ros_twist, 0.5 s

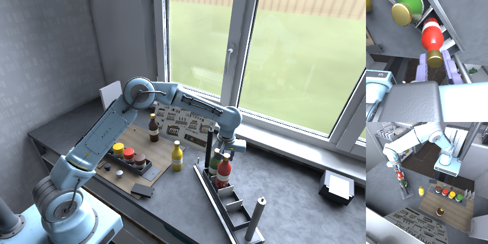R 552 -340 252, 1 0 -100, 36 -93 0, 27. Base. Camera -80 -539 886, 69 43 -58, 54 -84 1

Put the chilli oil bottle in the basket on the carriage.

twist: {linear: {x: 0.000, y: 0.000, z: -0.073}, angular: {x: 0.00, y: 0.00, z: 0.00}}
gripper: {position: 0.021}
cmd_vel: {linear: {x: 0.000, y: 0.000}, angular: {z: 0.000}}
